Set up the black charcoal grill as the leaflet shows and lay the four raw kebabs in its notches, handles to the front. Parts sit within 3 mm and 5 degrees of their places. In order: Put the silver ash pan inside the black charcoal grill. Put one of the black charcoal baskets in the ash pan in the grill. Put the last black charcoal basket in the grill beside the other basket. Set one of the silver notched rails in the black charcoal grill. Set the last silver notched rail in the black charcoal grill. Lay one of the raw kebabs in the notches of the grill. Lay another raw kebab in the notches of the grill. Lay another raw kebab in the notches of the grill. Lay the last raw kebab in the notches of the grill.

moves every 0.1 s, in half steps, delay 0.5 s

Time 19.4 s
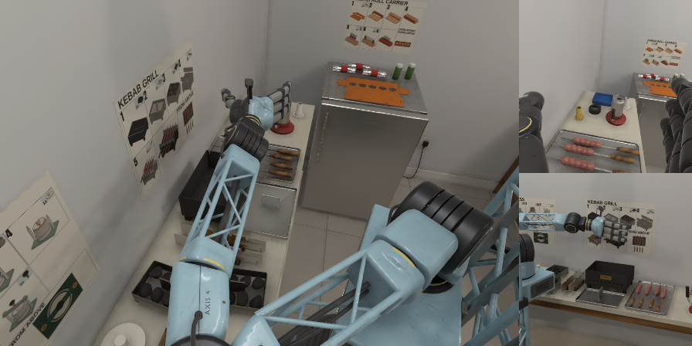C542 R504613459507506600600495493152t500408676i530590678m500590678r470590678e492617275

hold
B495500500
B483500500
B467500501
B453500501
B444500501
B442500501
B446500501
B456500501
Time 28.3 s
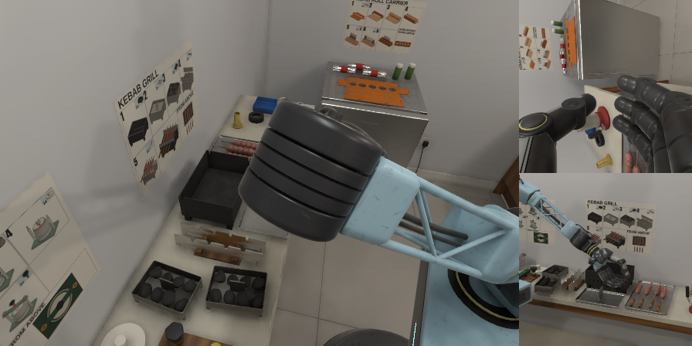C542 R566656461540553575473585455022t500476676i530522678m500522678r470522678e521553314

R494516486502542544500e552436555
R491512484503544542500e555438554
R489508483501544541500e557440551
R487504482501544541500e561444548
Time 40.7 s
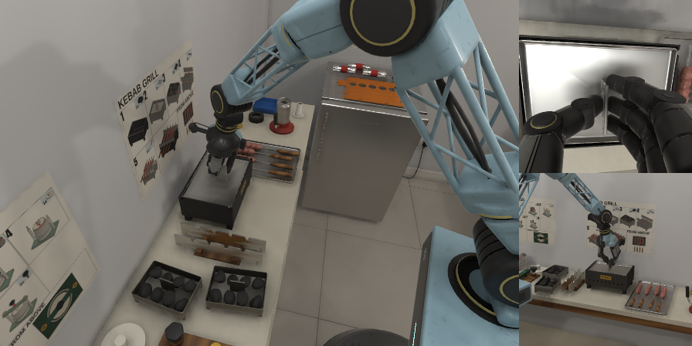C542 R477670441484597516523488596000t500487675i530509678m500508678r470508678e547527362

R502520501
R502510501
hold
hold
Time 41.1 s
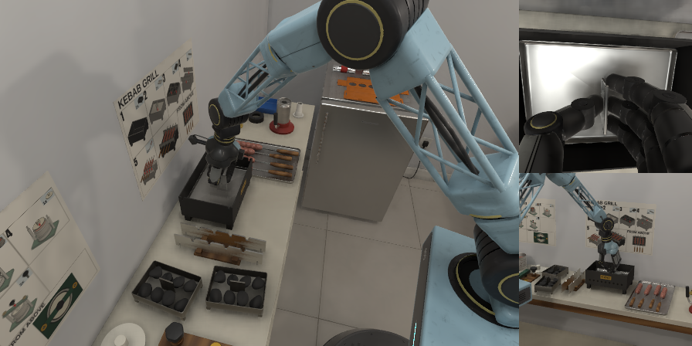C542 R477682441485598515523489597000t500487675i530509678m500508678r470508678e542533366

hold
R500500500t500517491i500491496m500491496r500491496
Rt500506498i500497499m500497499r500497499
Rt500499500i500501500m500501500r500501500
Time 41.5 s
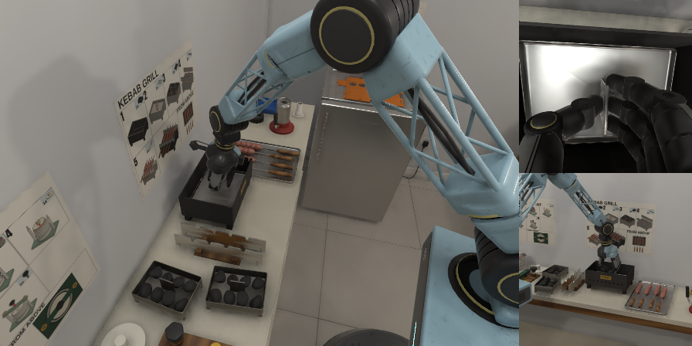C542 R477685441484598515523489597000t500487675i530509678m500508678r470508678e541534367

hold
Rt500499500i500501500m500501500r500501500
hold
Rt500497500i500503500m500503500r500503500
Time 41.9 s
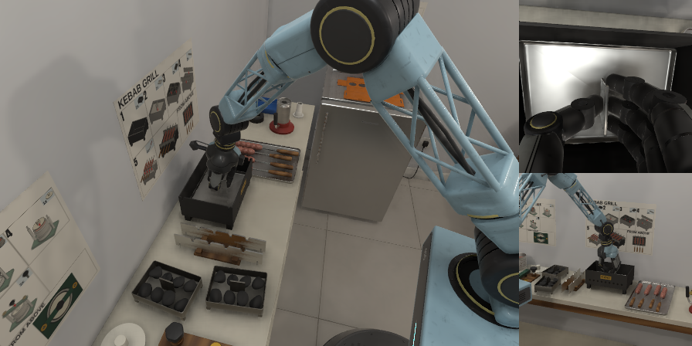C542 R477685441484598515523489597000t500487675i530509678m500509678r470508678e541534367

Rt500493500i500508500m500508500r500508500
Rt500491500i500508500m500509500r500509500
R500500500t500494500
Rt500499500i500503500m500503500
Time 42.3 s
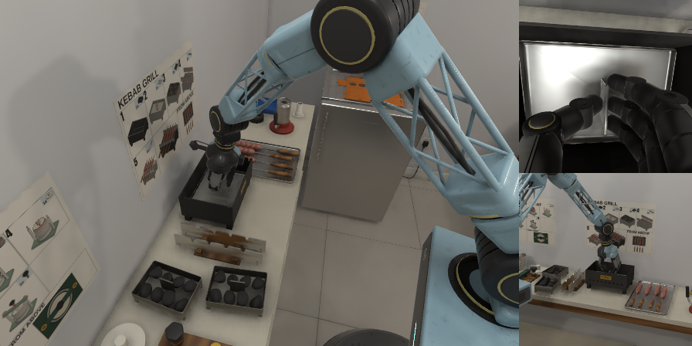C542 R477685441484598515523489597002t500485676i530511678m500510678r470510678e541534367

hold
hold
hold
R500494500
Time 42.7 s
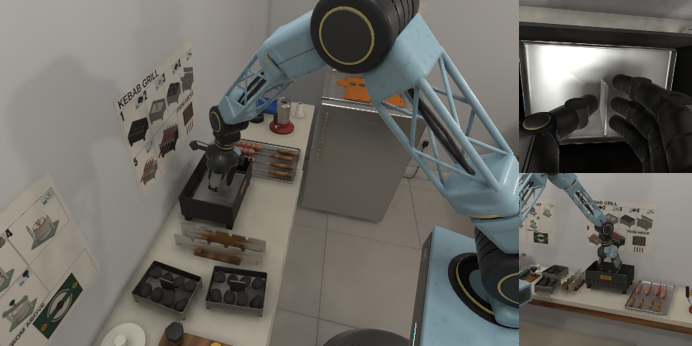C542 R477685441484598515523489597018t500477676i530518678m500519678r470518678e541534367

R501484498
R502464492
R504446484
R509436466501498498500
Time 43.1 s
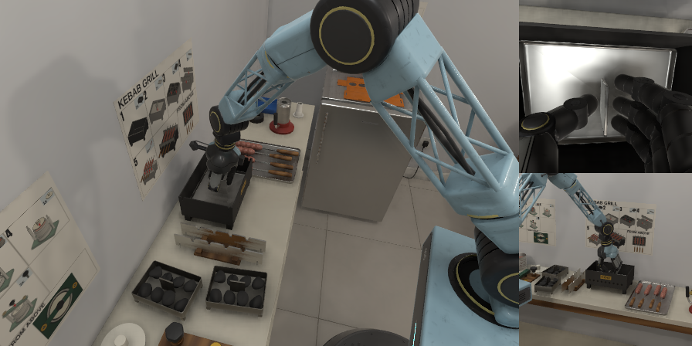C542 R477685441484598515523489597018t500478676i530519678m500519678r470520678e541534367

R515436447
R518450428501498498500
R520466415501498498500
R522486407501496498500
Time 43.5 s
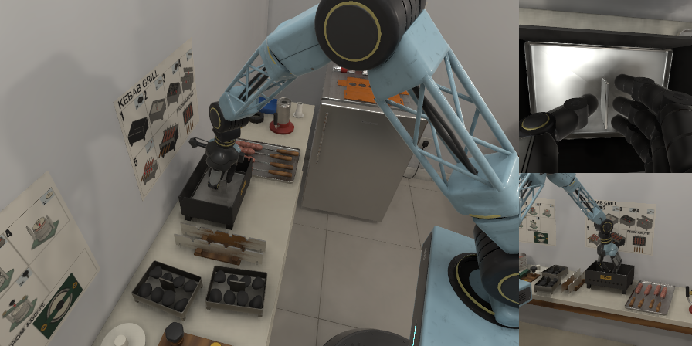C542 R477678440484598515523489597017t500478676i530519678m500519678r470520678e544531364

R525496402
R526502400501498498500
R525506398501498498500
R526512396501498498500
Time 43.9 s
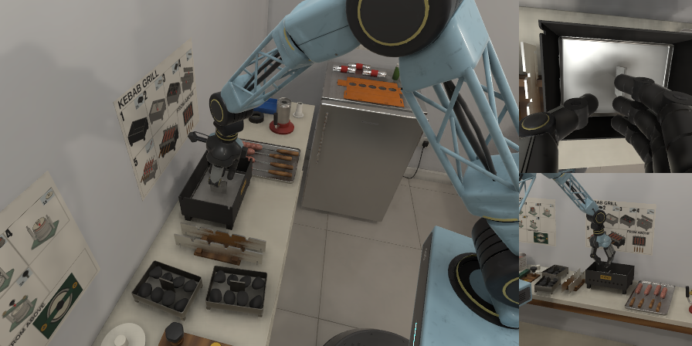C542 R481668427484598516522488597017t500478676i530519678m500519678r470520678e551522353

R525514398501498498500
R526518400501496498500
R522518403
R524522404501498498500
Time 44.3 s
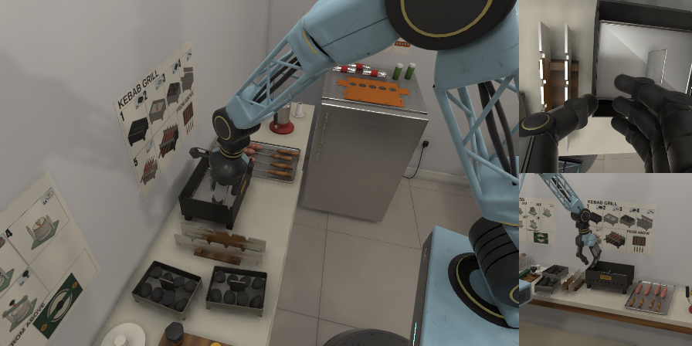C542 R485668407484597516520487597017t500478676i530519678m500519678r470520678e556516341

R524522404501498498500
R525524402
R525524402501498498500
R522524407501496498500
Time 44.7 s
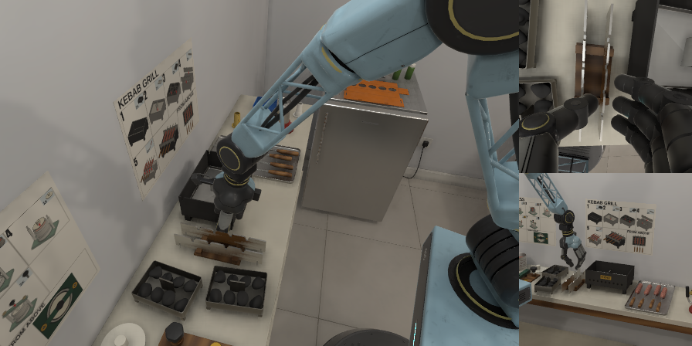C542 R490671387484597517518486597017t500478676i530519678m500519678r470520678e560513330

R520524420
R514518444
R511510467500500500500
R503504486
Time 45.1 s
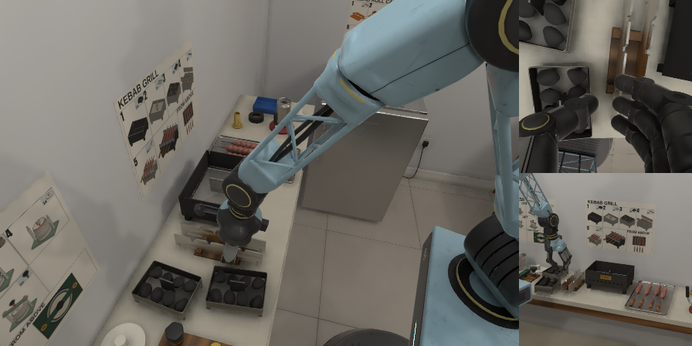C542 R495675367485597518517485597017t500478676i530519678m500519678r470520678e562513319

hold
R500500500
hold
hold
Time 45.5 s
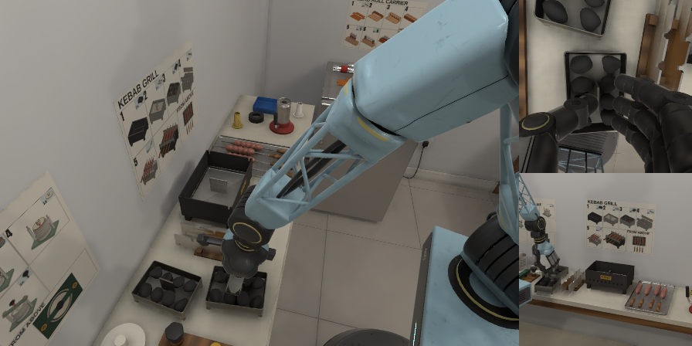C542 R498679355485597519516484597017t500478676i530519678m500519678r470520678e562513310

R502506501
R502514501500498500500
R503526499
R503532499
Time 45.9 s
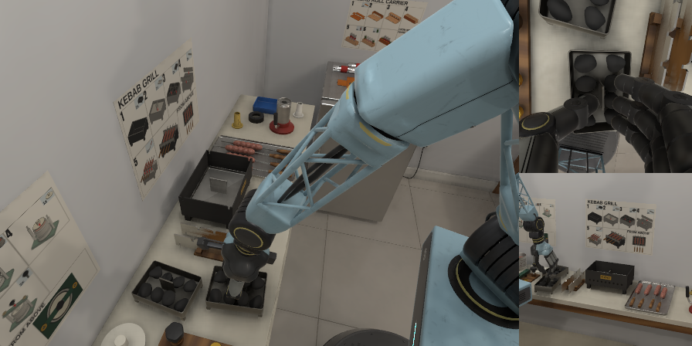C542 R498679354485597519515484597017t500478676i530519678m500519678r470520678e562513310

R503534499
R502530501
R502522501
R501512503500498500500
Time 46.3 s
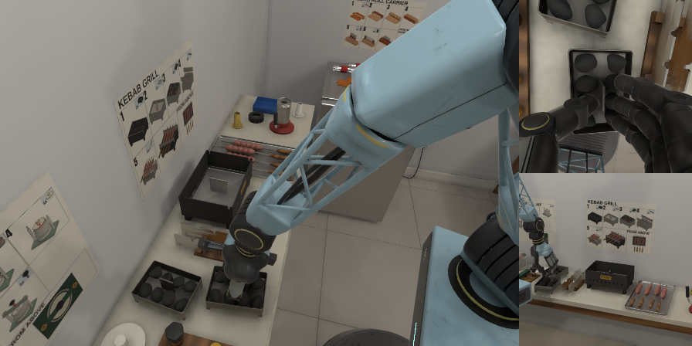C542 R498682354485597518515484598017t500478676i530519678m500519678r470520678e560515311

R500506500
hold
hold
Rt500502500i500498500m500498500r500497500
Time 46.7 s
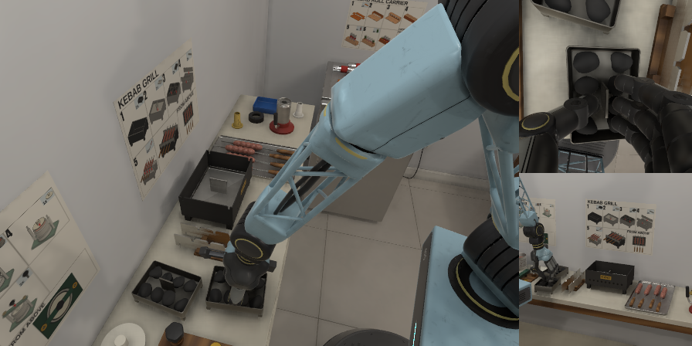C542 R498688354485597519515484598017t500478676i530519678m500519678r470520678e555518312

Rt500505500i500494500m500494500r500494500
hold
Rt500505500i500494500m500494500r500494500
Rt500505500i500494500m500494500r500494500
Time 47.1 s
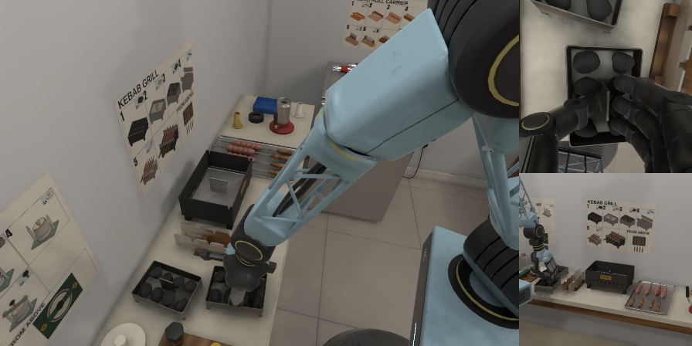C542 R498689354485597518514484598017t500478676i530519678m500519678r470520678e555518313

Rt500505500i500494500m500494500r500494500
Rt500505500i500495499m500499499r500494499
Rt500505500
Rt500502499m500496498r500498499
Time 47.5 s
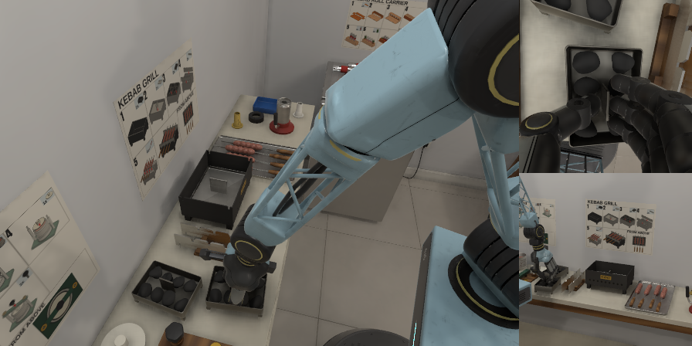C542 R498689354485597518514484598007t500483676i530514678m500514678r470514679e555518313

Rt500506497i500497499m500492498r500497499
Rt500510495i500494498m500489497r500495498
Rt500512494r500495497
Rt500512494i500495498m500489496r500495498
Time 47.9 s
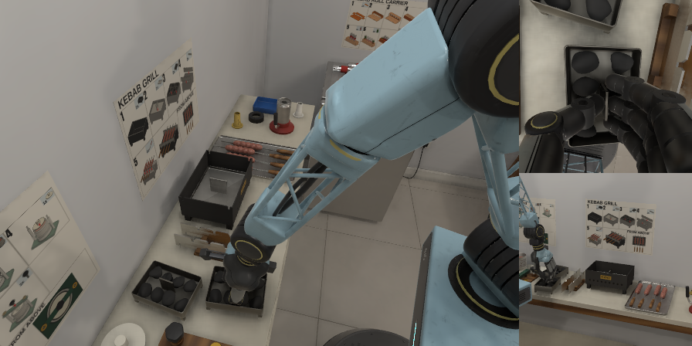C542 R498689354485597518514484598001t500487676i530508678m500512678r470507678e555518313

Rr500498500
Rm500488496
Ri500499500r500501501
Rm500487495
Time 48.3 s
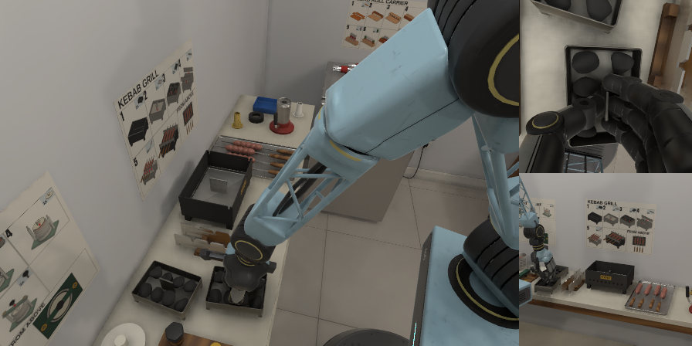C542 R498689354485597518514484598000t500489675i530503676m500511679r470503676e555518313

hold
R502496501
R502488501
R500472504
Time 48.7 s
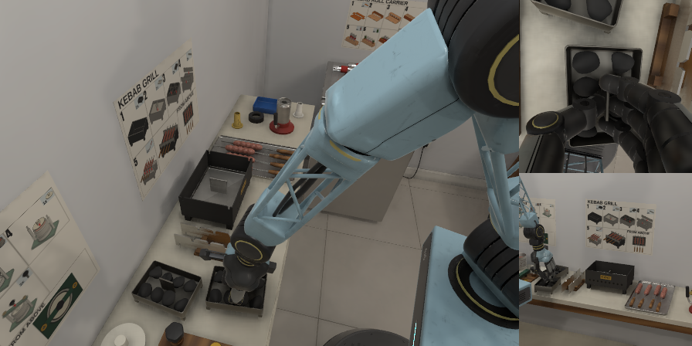C542 R498689354485597518514484598000t500489675i530501676m500511679r470502676e555518313

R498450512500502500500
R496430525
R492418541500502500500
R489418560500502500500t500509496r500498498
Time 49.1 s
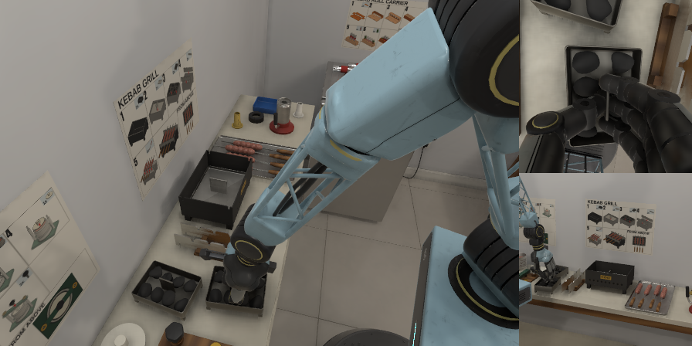C542 R498688354485597518514484598000t500490675i530501676m500511679r470502676e555518313

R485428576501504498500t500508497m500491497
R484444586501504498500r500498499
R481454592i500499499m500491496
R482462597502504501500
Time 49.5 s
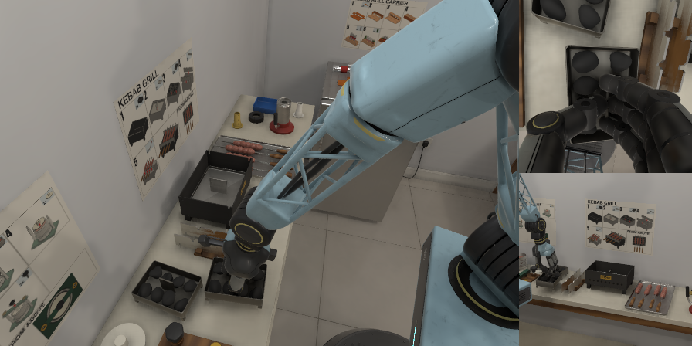C542 R498676359485597518515484598000t500493673i530501676m500509678r470502677e564512313

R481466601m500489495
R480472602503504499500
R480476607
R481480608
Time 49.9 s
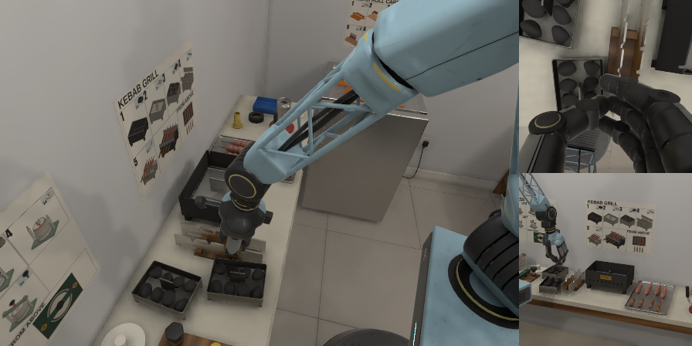C542 R494663375486597519517484597000t500494673i530501676m500511680r470500675e569508320

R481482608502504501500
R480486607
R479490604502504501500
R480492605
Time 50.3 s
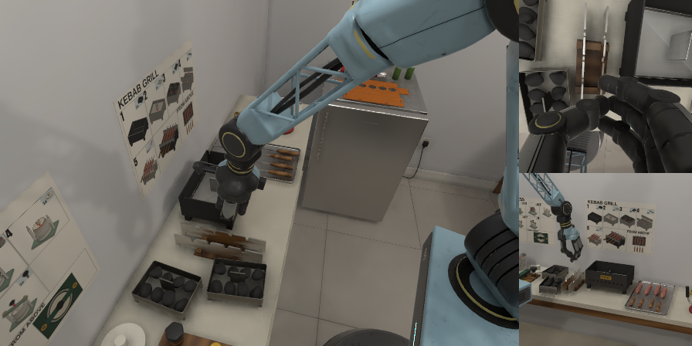C542 R491657396487597520519483597000t500494673i530500675m500511680r470500675e565510329

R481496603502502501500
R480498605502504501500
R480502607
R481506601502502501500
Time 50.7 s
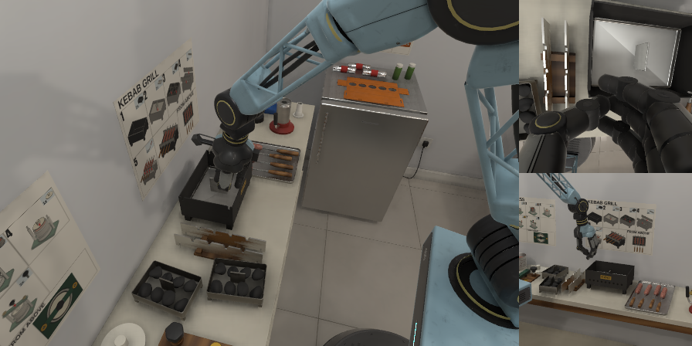C542 R487655417487597520521483596000t500494673i530500675m500511680r470500675e559513339

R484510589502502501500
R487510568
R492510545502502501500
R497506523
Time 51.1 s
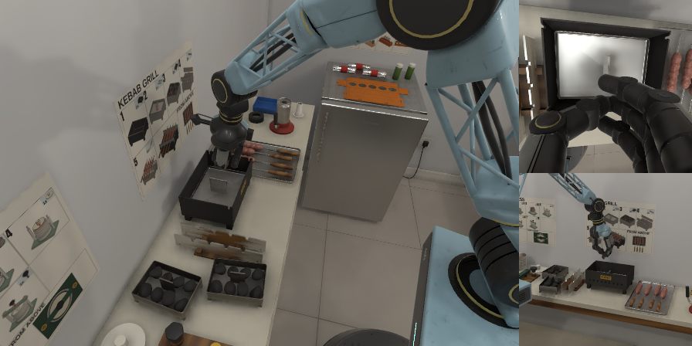C542 R483654438488597521523482596000t500494673i530500675m500511680r470500675e552520350

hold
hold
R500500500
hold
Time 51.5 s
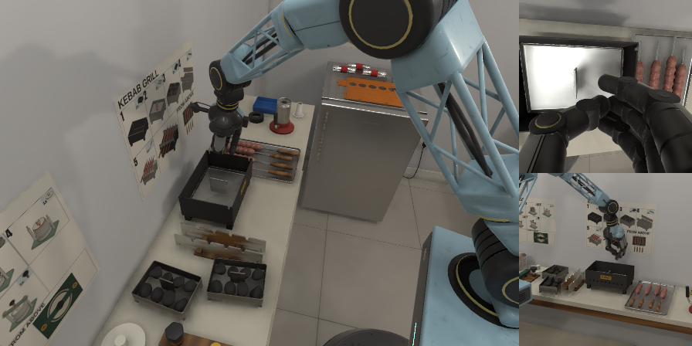C542 R480656453488597521524482595000t500494673i530500675m500511680r470500675e547526359

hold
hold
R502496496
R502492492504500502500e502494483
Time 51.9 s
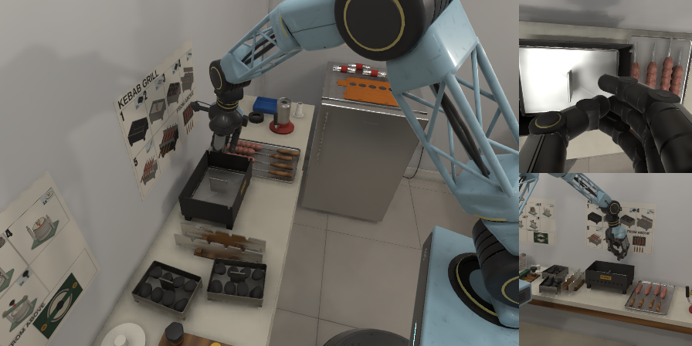C542 R480657454488597522524481595000t500494673i530500675m500511680r470500675e547526360

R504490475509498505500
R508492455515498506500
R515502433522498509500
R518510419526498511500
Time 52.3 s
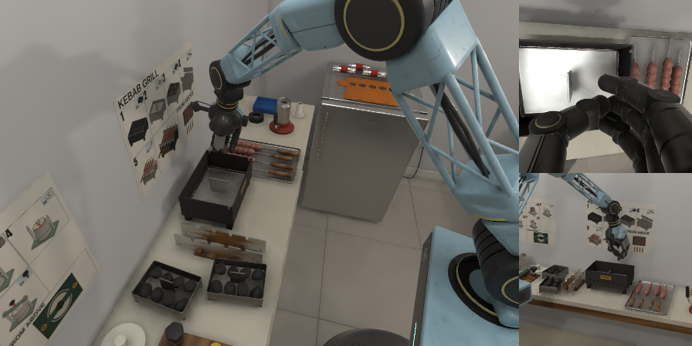C542 R480657454488597522524481595000t500494673i530500675m500511680r470500675e547526359

R517516416527496510500e523472419
R516518423523496508500e514482426
R513520428520496509500e504494425
R514520431517498507500t500501499i500506502m500494497r500505501e494504418
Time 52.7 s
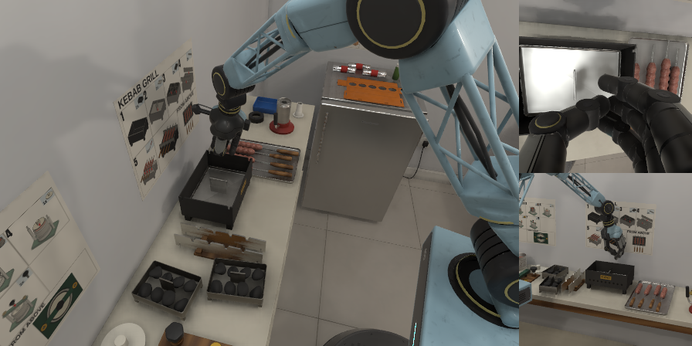C542 R482655446483594531524473593000t500494673i530500675m500511680r470500675e550521350

R511520431515498506500t500491502i500514503m500503498r500514503e488510412
R512520434514498503500t500485503i500518503m500508499r500518503
R516522427512498502500t500486502i500514502r500515502
R516524418508498502500m500506500
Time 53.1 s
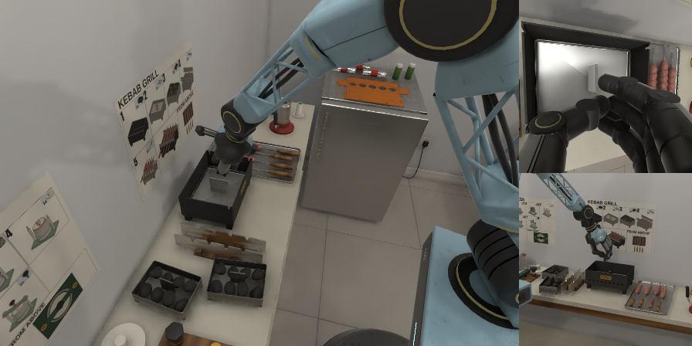C542 R485658431476586545524460589000t500494673i530500675m500511680r470500675e554517335

R518526410504496500500
R520528407501496498500
R521530400496496495500i500501500
R519530399488496493500
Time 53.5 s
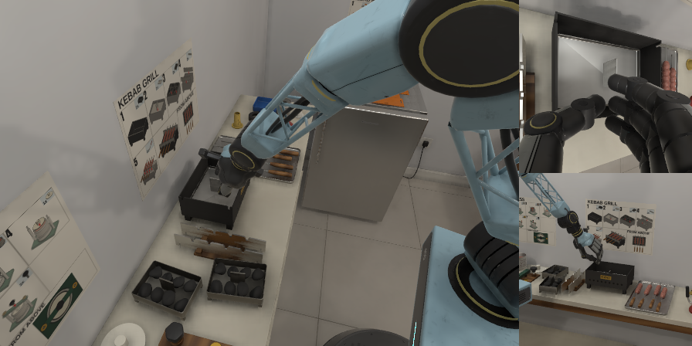C542 R487662417473580553524452585011t500483676i530516678m500517678r470516678e552520316

R518530403482496491500
R519530404477496488500
R519530404471496487500
R517526407467496485500
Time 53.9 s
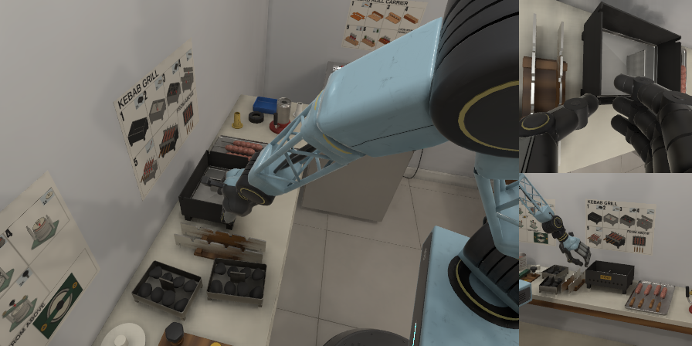C542 R491667398471580553521452585018t500479676i530519678m500520678r470519678e553522300

R515522420469496486500
R512520427471496487500
R508516446475496491500
R506510467480498494500
